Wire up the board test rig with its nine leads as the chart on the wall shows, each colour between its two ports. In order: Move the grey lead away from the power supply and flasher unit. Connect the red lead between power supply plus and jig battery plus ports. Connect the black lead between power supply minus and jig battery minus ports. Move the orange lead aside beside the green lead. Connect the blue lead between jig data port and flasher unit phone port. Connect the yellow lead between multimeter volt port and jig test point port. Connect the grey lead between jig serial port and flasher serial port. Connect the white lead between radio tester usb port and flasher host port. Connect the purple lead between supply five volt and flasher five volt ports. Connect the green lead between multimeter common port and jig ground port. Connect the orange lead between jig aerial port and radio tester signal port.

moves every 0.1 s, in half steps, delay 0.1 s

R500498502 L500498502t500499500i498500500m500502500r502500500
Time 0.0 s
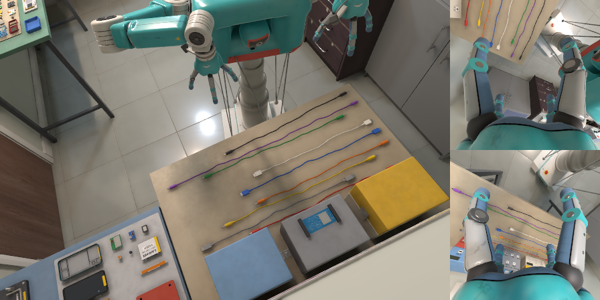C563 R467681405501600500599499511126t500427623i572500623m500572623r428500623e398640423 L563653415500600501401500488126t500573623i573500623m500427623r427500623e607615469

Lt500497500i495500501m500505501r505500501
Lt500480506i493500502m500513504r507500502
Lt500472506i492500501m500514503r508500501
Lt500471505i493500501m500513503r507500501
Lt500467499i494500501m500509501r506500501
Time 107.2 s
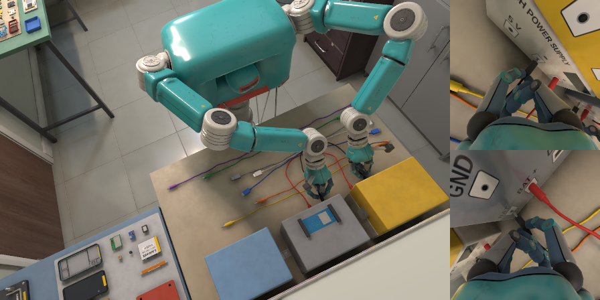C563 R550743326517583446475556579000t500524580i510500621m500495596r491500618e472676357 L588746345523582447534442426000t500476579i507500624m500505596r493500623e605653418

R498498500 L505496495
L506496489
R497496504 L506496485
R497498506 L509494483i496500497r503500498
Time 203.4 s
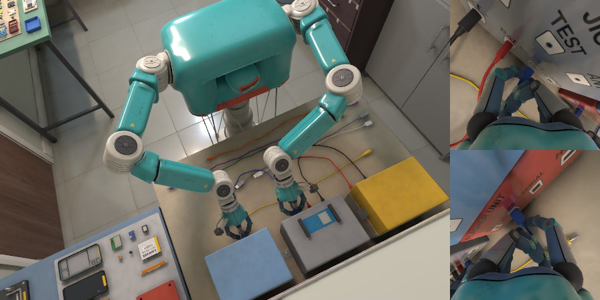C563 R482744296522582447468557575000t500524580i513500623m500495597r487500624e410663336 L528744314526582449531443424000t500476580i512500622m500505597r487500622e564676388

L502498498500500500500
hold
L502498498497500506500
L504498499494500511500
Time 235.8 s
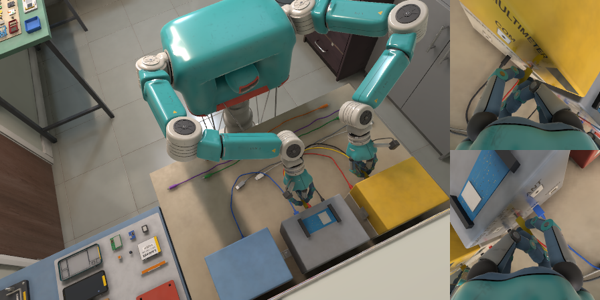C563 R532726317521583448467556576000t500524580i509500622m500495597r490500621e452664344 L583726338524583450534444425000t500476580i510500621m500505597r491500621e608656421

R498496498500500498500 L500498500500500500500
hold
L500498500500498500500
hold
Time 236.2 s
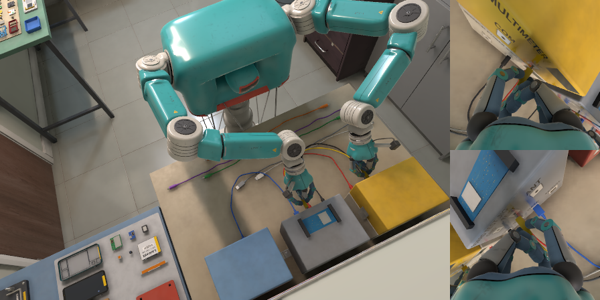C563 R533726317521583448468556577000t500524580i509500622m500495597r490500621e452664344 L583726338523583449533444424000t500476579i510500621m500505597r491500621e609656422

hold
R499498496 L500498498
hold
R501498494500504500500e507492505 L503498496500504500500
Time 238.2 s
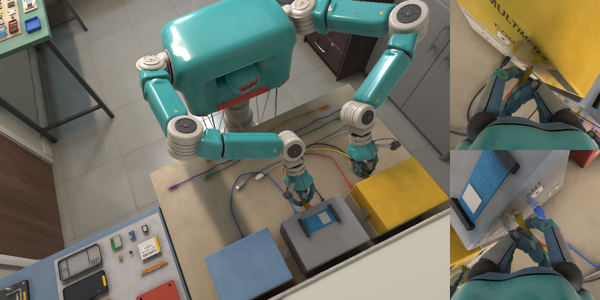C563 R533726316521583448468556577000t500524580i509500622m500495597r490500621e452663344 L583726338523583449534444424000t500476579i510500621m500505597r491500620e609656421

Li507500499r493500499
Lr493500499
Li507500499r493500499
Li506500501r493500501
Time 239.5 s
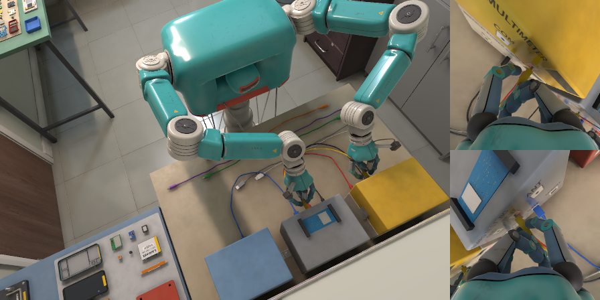C563 R533726316521583448468556577000t500524579i509500622m500495597r490500621e452663344 L583726338523583449534444424000t500476580i517500623m500505597r483500623e609656421

Ri507500500r493500500
Ri507500499r493500499
Ri506500500r494500500
Ri502500501r498500501
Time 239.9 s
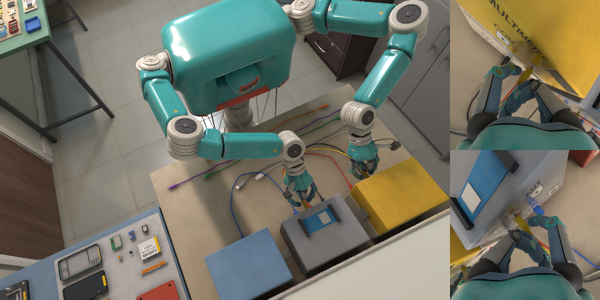C563 R533726317521583448468555577000t500524580i516500621m500495597r483500620e452663344 L583726338523583449534444424000t500476580i517500623m500505597r483500623e609656421

Ri500500502r500500503
Rr502500502
hold
hold
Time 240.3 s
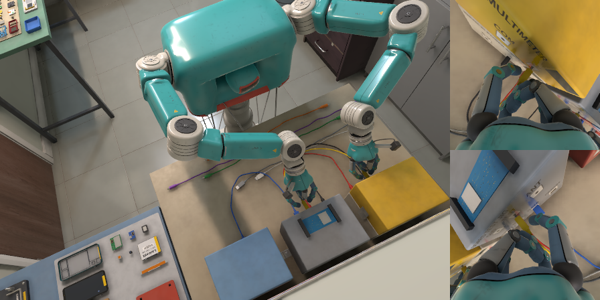C563 R533726316521583448468556577000t500524580i517500623m500495597r482500623e452663344 L583726338523583449534444424000t500476580i517500623m500505597r483500623e609656421

hold
R496500512498498498500 L497498508498500500500
R495500519499496496500r500500501 L494498513
R496500516501498496500 L494498515
L494498515498500500500
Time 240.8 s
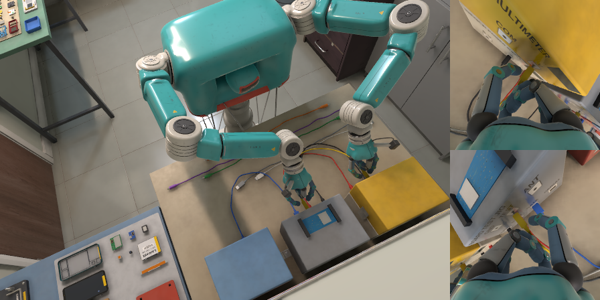C563 R532727318522583448468556576000t500524580i517500623m500495597r483500623e451662344 L583726339523583449534444424000t500476580i517500623m500505597r483500623e609656422

L496500514
L497500510
L497498506
hold
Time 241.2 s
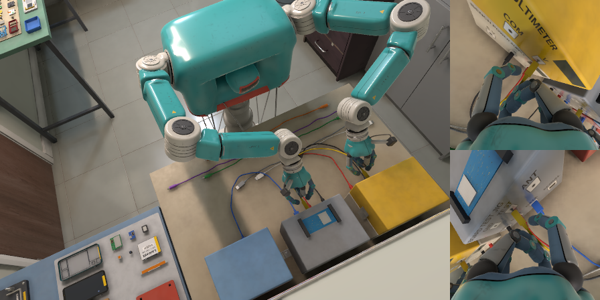C563 R532727319523583449468556576000t500524580i517500623m500495597r483500624e450663343 L582727341523582448533443425000t500476579i517500623m500505597r483500623e610656423

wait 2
Li493500500r507500500
hold
Li493500500r507500500
Li492500499r508500499
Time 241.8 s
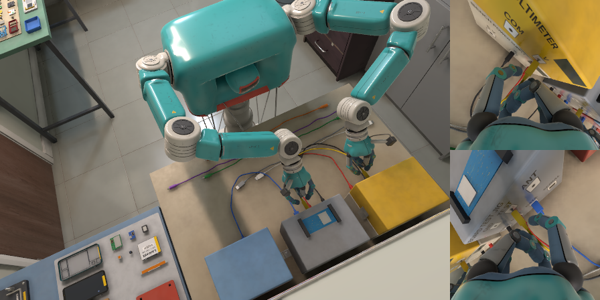C563 R532727319523583449468556576000t500524580i517500623m500495597r483500624e450663343 L582727342523582448533443425000t500476580i513500623m500505597r487500624e610656423

hold
hold
Li493500498r506500498
Li490500496r508500496
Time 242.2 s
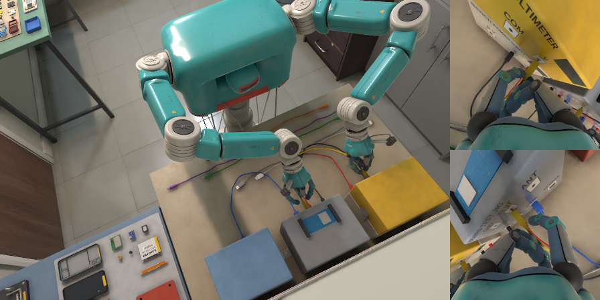C563 R532727319523583449468556576000t500524580i517500623m500495597r483500624e450663343 L582727342523582448533443425000t500476579i509500624m500505597r492500624e610656423

Li488500494r511500493
Li486500492r512500493
Li485500491r513500492
Lr514500491
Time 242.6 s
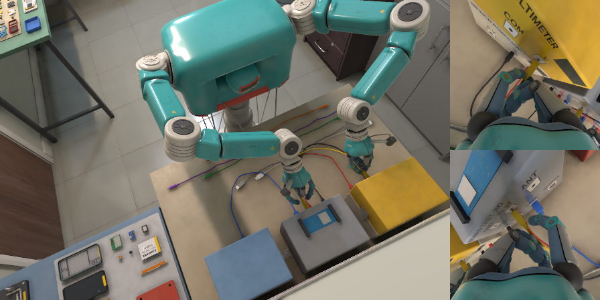C563 R532727319523583449468556576000t500524579i517500623m500495597r483500624e450663343 L582727342523582448533443425000t500476580i507500624m500505597r492500623e610656423

Ri493500500r508500500
hold
Ri493500500r508500499
Ri492500499r508500498
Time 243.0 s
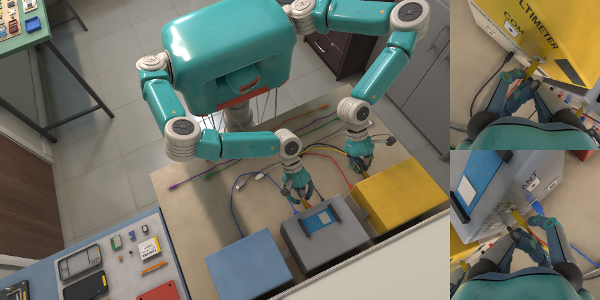C563 R532727319523583449468556576000t500524580i513500623m500495597r487500624e450663343 L582727342523582448533443425000t500476580i507500623m500505597r493500623e610656423

hold
Ri494500499
Ri491500497r506500497
Ri489500495r509500496
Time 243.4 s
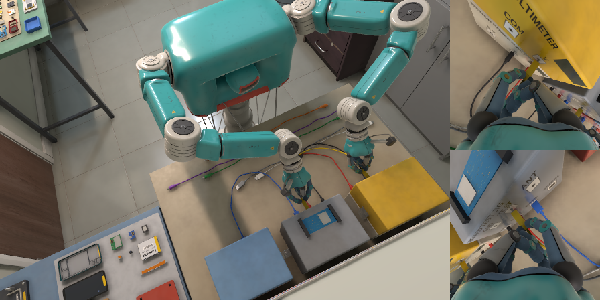C563 R532727319523583449468556576000t500524580i509500624m500495597r492500624e450663343 L582727342523582448533443425000t500476580i507500623m500505597r493500623e610656423

Ri487500493r512500494
Ri485500491r513500493
Rr514500492
Rr515500491
hold
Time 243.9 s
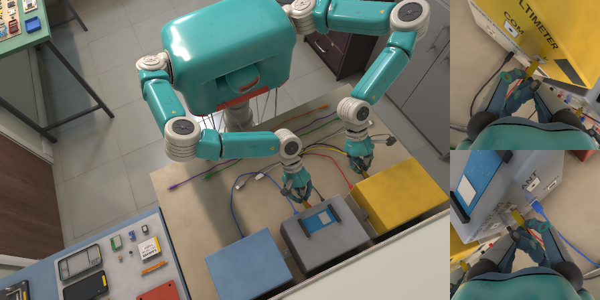C563 R532727319523583449468556576000t500524580i507500624m500495597r492500623e450662343 L582727342523582448533443425000t500476580i507500623m500505597r493500623e610656423

R500496500
R500494498 L500494500
R501492496 L501492496
R501492490 L503492492
R504494484 L506494487
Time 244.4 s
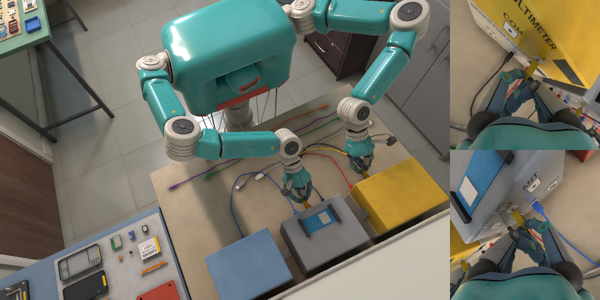C563 R532726319523583449468556576000t500524580i507500624m500495597r492500623e450662343 L582726341523582448534443425000t500476580i507500623m500505597r493500623e610656423

R505496483 L506494485
R505496483i496500498r505500498 L507494483i497500498r504500499
R507498483498500500500i495500496r507500496 L509496481i496500497r505500498
R509500481i494500495r509500495 L511496481i495500496r507500498
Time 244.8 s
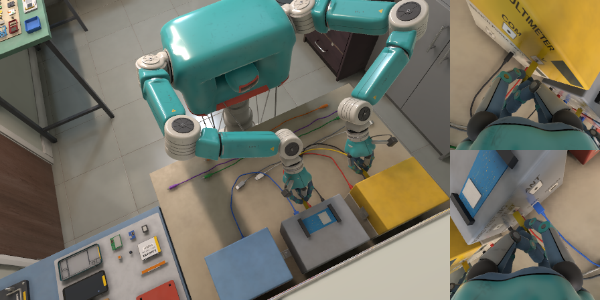C563 R532726318523583449468556576000t500524580i508500624m500495597r492500623e451663344 L582726341523583449534444424000t500476580i507500623m500505597r493500623e609656422

R507502479i491500494r511500494 L511498479i492500494r509500496
R503502478i488500493r512500493 L509498479i490500494r511500495
R501500478i488500495r513500493 L507496479i488500494r512500494
R501498478
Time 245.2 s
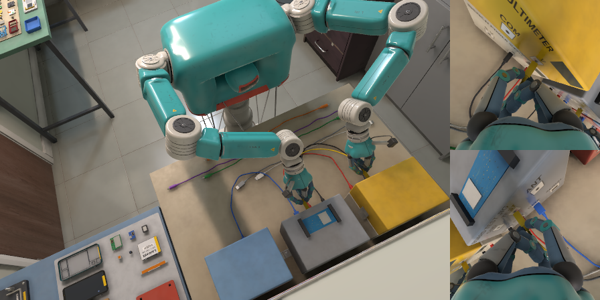C563 R533726318523583449467556576000t500524580i509500622m500495597r493500622e451663344 L582726340523583449533444424000t500476579i508500622m500505597r494500623e609657422

R503498482 L509494481
R504498486 L509494483
L508494489
hold
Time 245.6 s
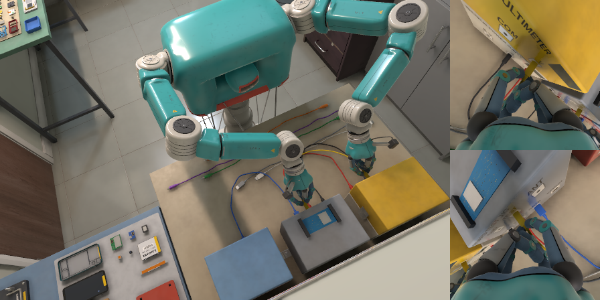C563 R533726317523583449467556576000t500524579i509500623m500495597r493500623e451663344 L582726339523583449534444424000t500476580i509500623m500505597r494500623e609657422

hold
hold
R501498490 L505496493
R501498494 L503496496
R498496498 L500496498
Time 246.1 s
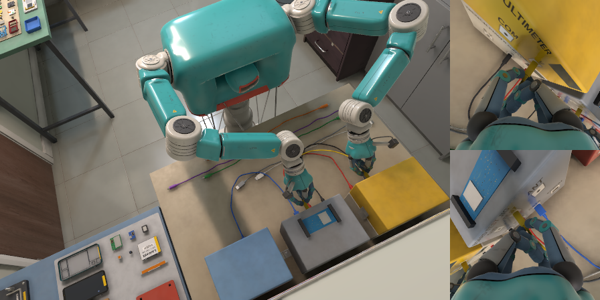C563 R533726317523583449468556576000t500524580i509500623m500495597r493500623e451663344 L582726340523583448533444425000t500476579i508500623m500505597r494500623e609657422

R498496500 L500496502
hold
R500496500i494500497r503500498 Li494500499r502500498
Ri491500496r505500498 Li492500497r502500497
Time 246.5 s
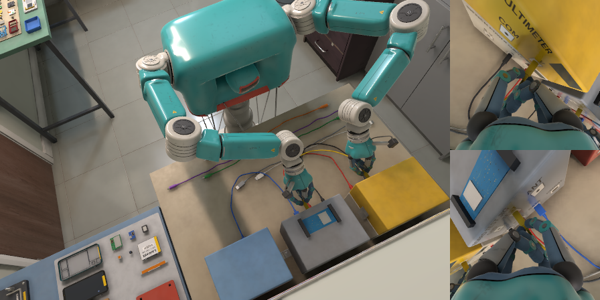C563 R533726317523583449468556576000t500524579i509500623m500495597r493500623e451663343 L582726340523582448533443425000t500476580i508500623m500505597r494500623e609657422

Ri488500495r506500497 Li489500496
R500498500i487500493r509500495 Li496500498r494500500
Ri486500492r512500493 Li500500498r493500500
Ri485500491r514500492 Li507500500r493500500
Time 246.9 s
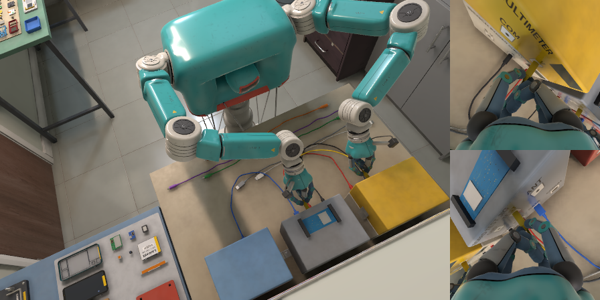C563 R533726317523583449468556576000t500524580i508500624m500495597r492500623e451663344 L583726340523582448534443425000t500476580i507500624m500505597r489500623e609657422

Li507500500
Li508500500r500500501
Li505500501r503500501
Li501500500r503500500
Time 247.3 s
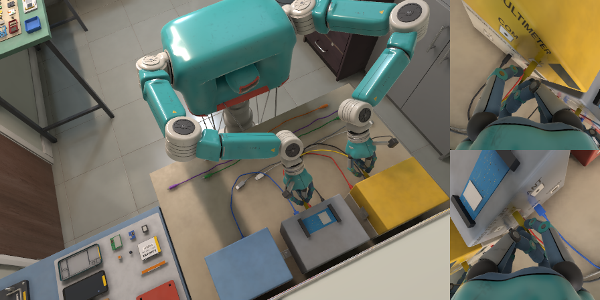C563 R533726317523583449468556576000t500524580i507500623m500495597r492500623e451663344 L582726340523582448533443425000t500476580i514500623m500505597r485500623e609657422

Li499500500
Li498500500
hold
Li499500500
Lr499500500
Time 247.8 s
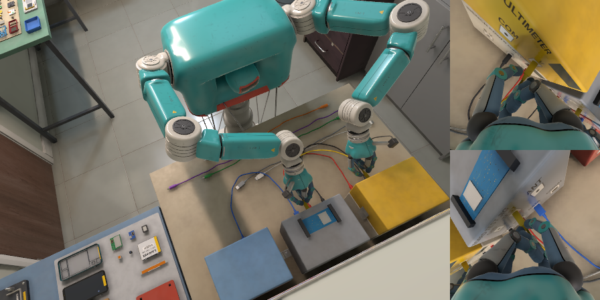C563 R533726317523583449468556576000t500524580i507500623m500495597r492500623e451663344 L582726340523582448533443425000t500476580i514500623m500505597r487500623e609657422

hold
Ri506500500r494500500
Ri507500500r493500500
Ri507500500r493500500
Ri508500500r492500500
Ri503500500r498500500
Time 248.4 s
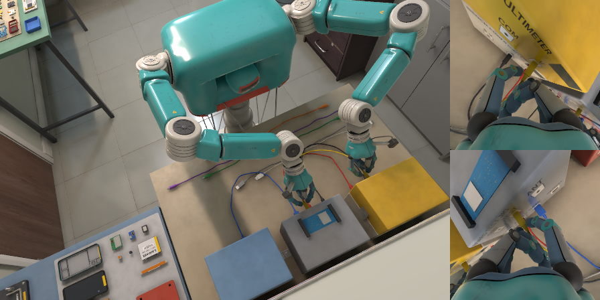C563 R533726317523582448468557576000t500524580i512500623m500495597r487500623e451663344 L582726340523582448533443425000t500476580i514500623m500505597r487500623e609657422

Ri499500500r501500500
Ri498500500
hold
hold
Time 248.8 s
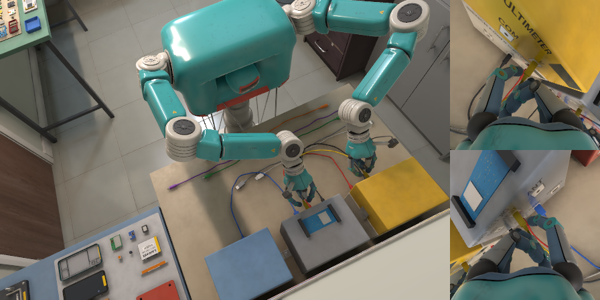C563 R533726317523583449468556576000t500524580i514500623m500495597r486500623e451663344 L582726340523582448533443425000t500476580i514500623m500505597r486500623e609657422

hold
R491486519 L490484523
R484474540 L481470546e507476523
R475460559498502500500 L474458567498496500500e507468531
R469456568498504502500 L472456577498492500500e505466533
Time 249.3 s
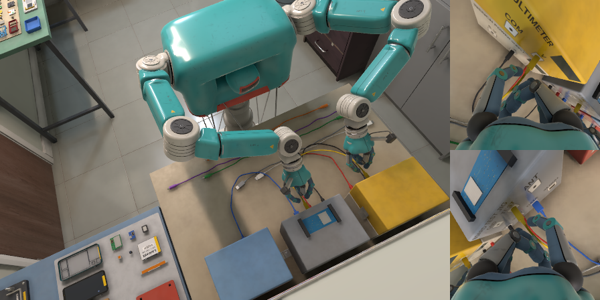C563 R531724321523582449468557576000t500524580i514500623m500495597r486500623e449660343 L580723344523582448533443425000t500476580i514500623m500505597r486500623e610654425

R472464554498514502500 L484468562500480500500e501478518
R474476537498526500500 L497484544502468500500
R478484523500530500500 L503492531502464500500
R480488515502530500500 L506492527500464500500
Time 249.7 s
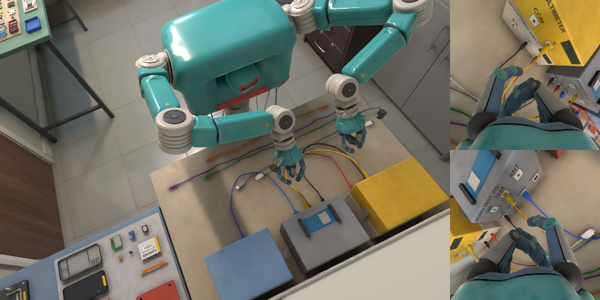C563 R525717332519582445474558577000t500524580i514500623m500495597r486500623e448653345 L577717357529582450542442430000t500476580i514500623m500505597r486500623e611649429

R480490513500532500500e516486513 L506494529500464500500
R482490513500532500500e518488513 L508494529500464498500
R482492511500532502500 L508496529500464498500
R478494511500532502500 L508498529500464500500
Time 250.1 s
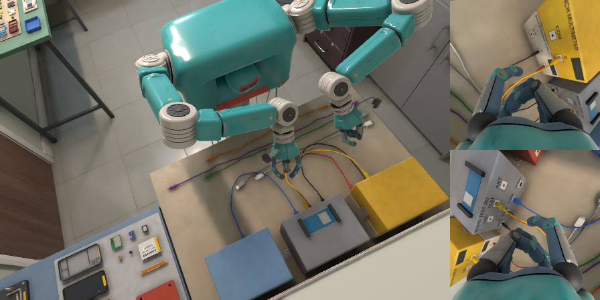C563 R520715335504582443495558582000t500524580i514500623m500495597r486500623e452651347 L579716364543582462561443446000t500476579i514500623m500505597r486500623e609648427

R476498515500532500500 L509502534500464500500
R475502516500532500500 L510504538500464500500
R473506516500532500500 L510506540500464500500
R471506516500532500500 L512506538500464500500
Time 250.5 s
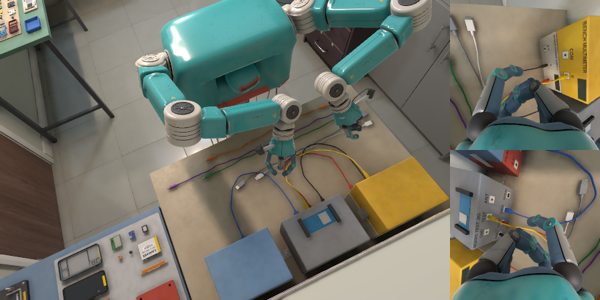C563 R515715338491582443513558581000t500524580i514500623m500495597r486500623e454651348 L581716370551582473573442462000t500476580i514500623m500505597r486500623e608648425

R471506516500530500500 L512506538502464500500
R473506516500530500500 L512506538500464500500
R473506516500532500500 L512504538500464500500e500498502
R472506514500532500500e506500503 L512504538500464500500
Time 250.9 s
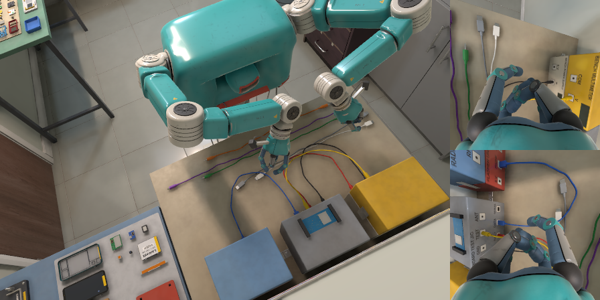C563 R508717341476582448534558574000t500524580i514500623m500495597r486500623e455653348 L584719380557582490581443486000t500476580i514500623m500505597r486500623e608649425

R472506514500532500500e503488507 L510504538500466500500
R471508516500532500500e505484509 L512508540500464500500
R471520518500530500500 L514516541500464500500
R469536516500528500500 L514528541500466500500
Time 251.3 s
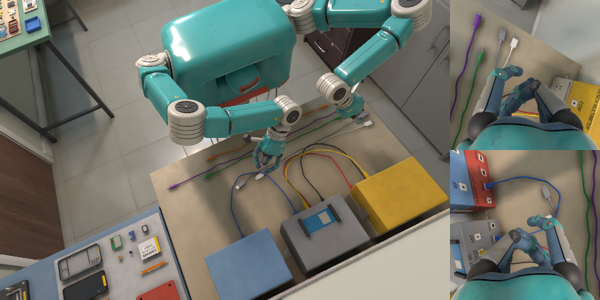C563 R502719345464582455551558564000t500524580i514500623m500495597r486500623e456651349 L587720389557582506581443509000t500476580i514500623m500505597r486500623e609649427

R469560516502524500500 L514554543500470500500
R473574516502518500500 L514578541500476500500
R478570513500512500500 L513578536500484500500
R480558511500510500500 L510564530500488500500
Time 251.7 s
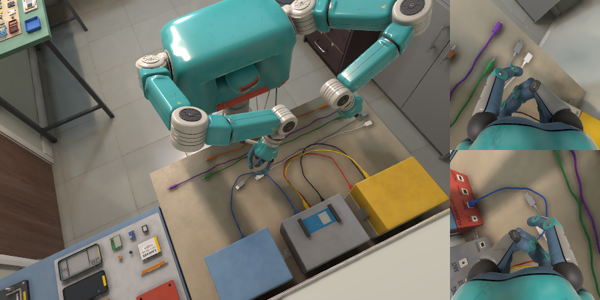C563 R495732348456582463562557553000t500524580i514500623m500495597r486500623e456658347 L590732398554582519577443527000t500476580i514500623m500505597r486500623e612656428

R486540510500508500500 L505544521500492500500
R491526507e506514501 L504530515500494500500
R495512503 L503514509
hold
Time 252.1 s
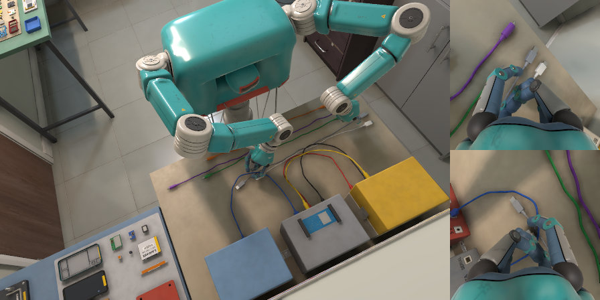C563 R492742349454582465565558550000t500524580i514500623m500495597r486500623e457665346 L592744403553582523575442533000t500476579i514500623m500505597r486500623e614663427

hold
hold
R491498495 L510498503500496500500
R480500487 L523500510500494500500
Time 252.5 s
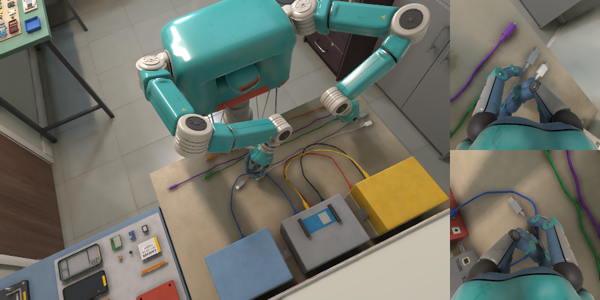C563 R492743349454582465565557550000t500524579i514500623m500495597r486500623e457665346 L592744404553582523575442533000t500476580i514500623m500505597r486500623e614664427

R469504479500498500500 L532504515500492500500
R465506477500496500500 L538506516500490500500
R475510480 L528512512e507498517
R485516490 L517516509500498500500
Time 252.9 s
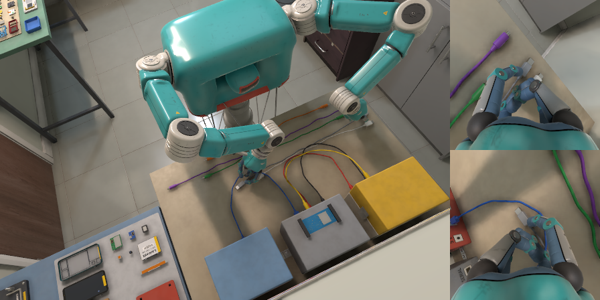C563 R485744344455582464564557551000t500524580i514500623m500495597r486500623e451664343 L599746407551582527572442538000t500476580i514500623m500505597r486500623e617664433

R492516497 L506514503
R498514500 L502514502
R500512502 L500512502
R500510502 L498510502
